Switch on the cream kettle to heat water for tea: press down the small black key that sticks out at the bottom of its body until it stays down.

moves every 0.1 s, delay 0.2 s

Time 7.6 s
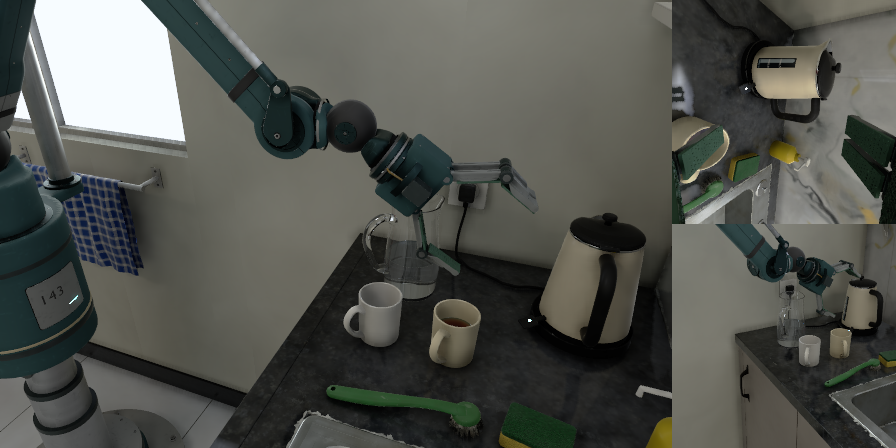C529 R566605423579558479556418486164e392461466

hold
hold
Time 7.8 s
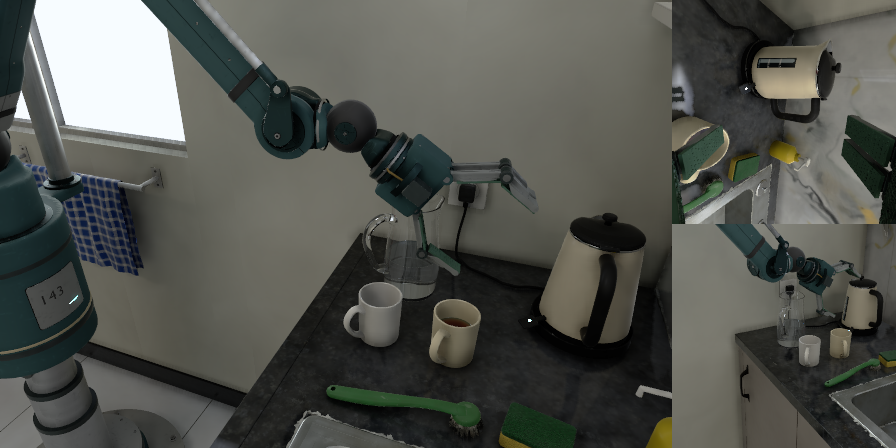C529 R566605423579558479556418486164e392461466

hold
hold
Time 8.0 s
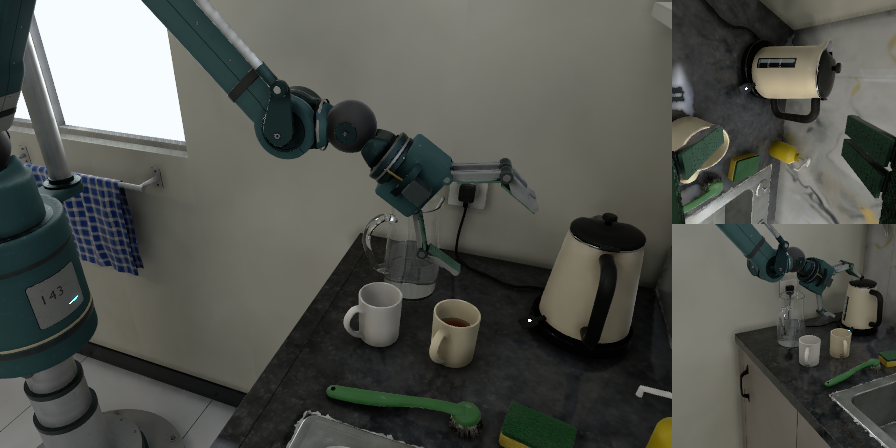C529 R566605423579558479556418486164e392461466

hold
hold
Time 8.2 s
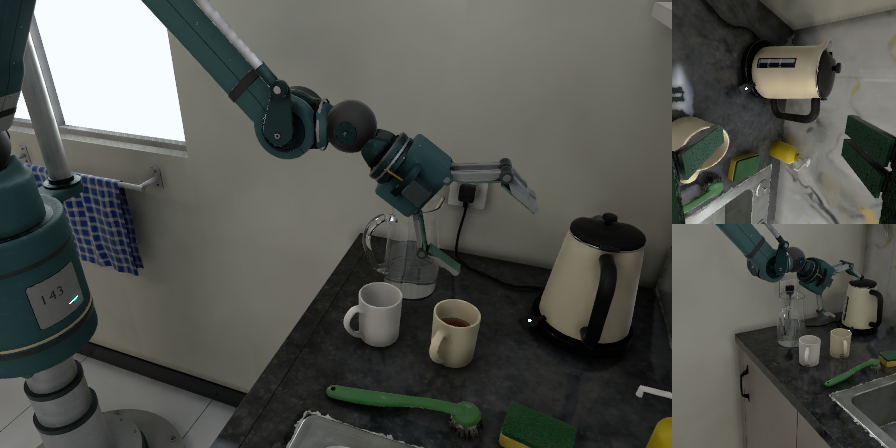C529 R566605423579558479556418486164e392461466

done
